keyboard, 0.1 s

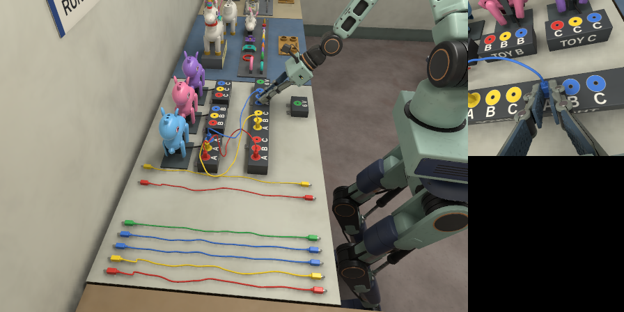R 112 684 1001, -71 71 -2, -3 0 100, 11. Base. Camera 749, 0 70 72, 100 -1 0

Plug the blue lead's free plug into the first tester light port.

> x11
